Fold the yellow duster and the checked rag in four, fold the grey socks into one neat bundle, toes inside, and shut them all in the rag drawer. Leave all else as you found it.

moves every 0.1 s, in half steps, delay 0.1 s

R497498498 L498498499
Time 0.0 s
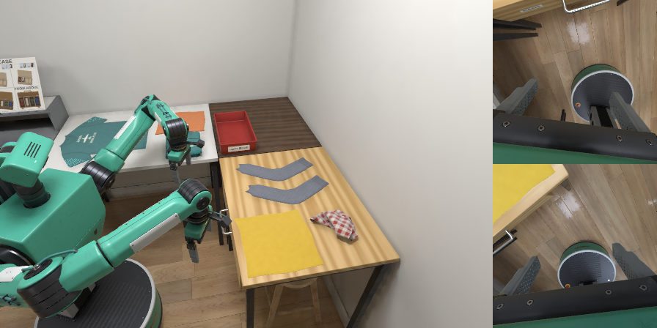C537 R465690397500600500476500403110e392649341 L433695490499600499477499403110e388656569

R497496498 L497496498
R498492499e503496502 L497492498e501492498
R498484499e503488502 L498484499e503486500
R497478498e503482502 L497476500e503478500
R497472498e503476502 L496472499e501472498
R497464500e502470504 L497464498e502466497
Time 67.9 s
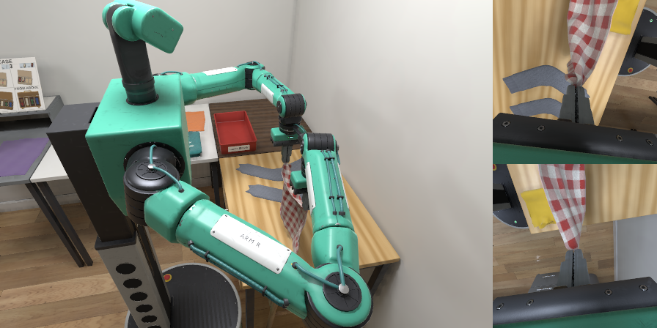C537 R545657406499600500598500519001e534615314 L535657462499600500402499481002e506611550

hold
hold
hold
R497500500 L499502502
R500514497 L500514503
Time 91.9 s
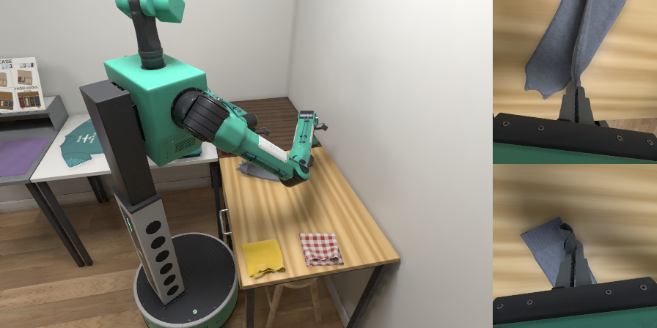C537 R576720550514598486538482409004e541670470 L502720538504598480507480402003e429658610

R486546554485500479500 L486550554475500494500
R489534542487498483500 L489534542481500496500
R495518524493500490521 L494520525488500496522
R497506508497500493500 L499508509
hold
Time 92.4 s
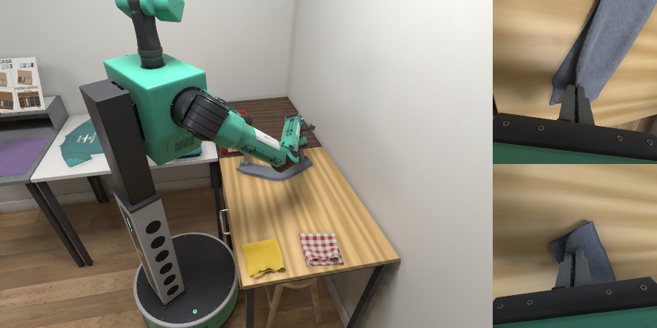C537 R574730561528593476534467412014e536668484 L500730549508593464506463407017e416661614

hold
hold
hold
R498498506503500512500 L495498506509500501500
R495492514508502526500 L495492514519500504500
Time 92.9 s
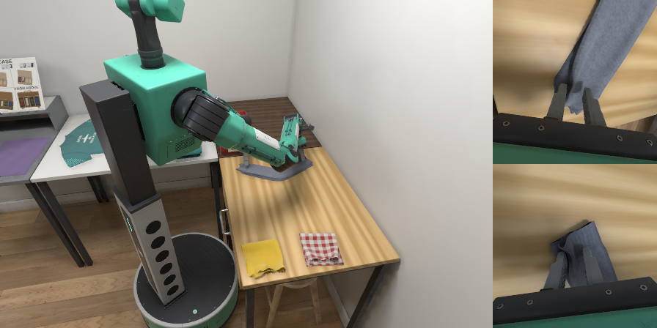C537 R574730561529593476534466412025e536668484 L500730549508593464506463407025e416661614

R495472521517502535500 L496472519531500508500
R492452521526500536500 L492450524540500509503
R476436512529494528500e521498468 L478426531539500508500
R454432502525488516505 L456414537533500506505
R425454490515478506500 L425424552519502504500e462446546
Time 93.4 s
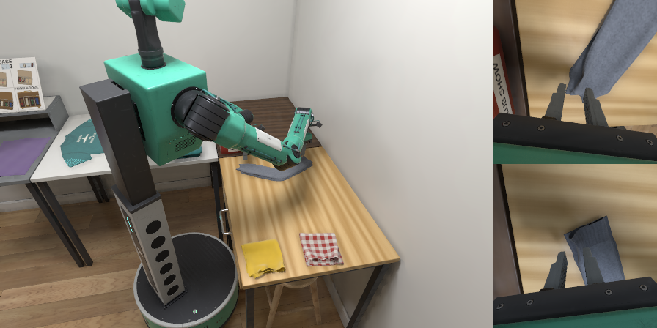C537 R572721566502600493542493409025e538667482 L497720556502600491507491401028e423653617

R399484483506470502506 L403442566508504503505e417452556
R386498479502466501500 L392454575502504501500e388454555
R384502476499466502503 L388456572499504502506e376452548
R386502474499466502500 L390456571499504502500e367446540
R386504474500466500503 L390456571499504502505
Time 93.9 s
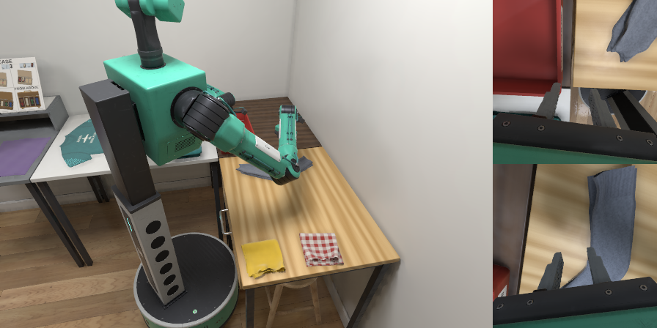C537 R546715562500600501564501423036e536675470 L473704573500600500504500400044e401640630

R386504474500466500500 L390456571499504502500
R386504474499466502504 L390456571502504501506
R387502475499464502500 L390456571502504501500
R390502475500464500503 L390456571499504502504
R394504475500468500500 L396458565499504502500
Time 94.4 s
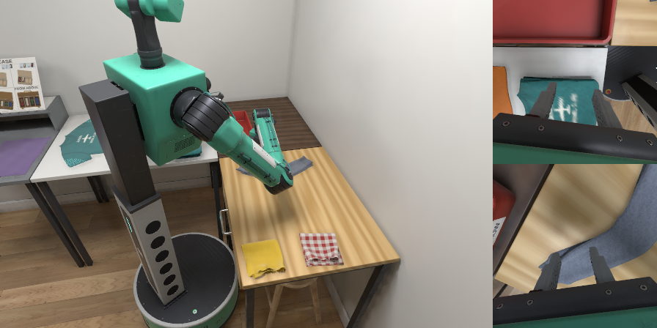C537 R513716555500600500587501451047e528683465 L440691595500600500500500400059e352620630

R405512478499472502500 L409462558
R437528484499480502500 L439474537502502501500
R468544489500490500500 L469484519
R489542495 L490492507
R497530498
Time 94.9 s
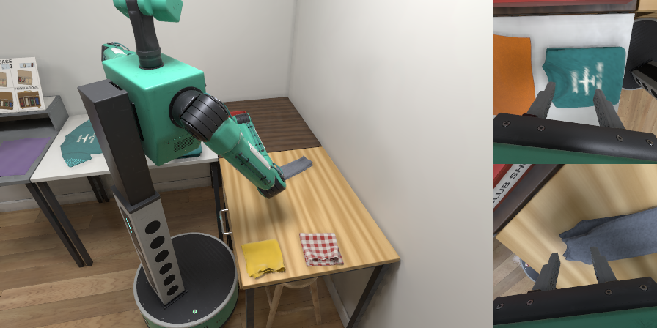C537 R495723551500600500595500468046e523687464 L423684606500600500498500400059e334611622

R500516497
hold
hold
hold
hold
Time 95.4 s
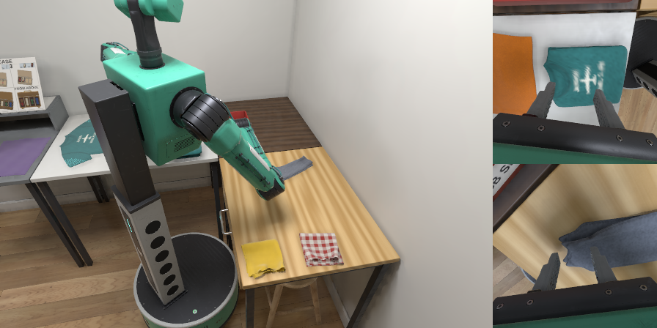C537 R495727551500600500595500468046e523687463 L423684606500600500498500400059e333611622

hold
hold
R502498497 L501498496
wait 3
R497510498498498496500
R491530496495498486500
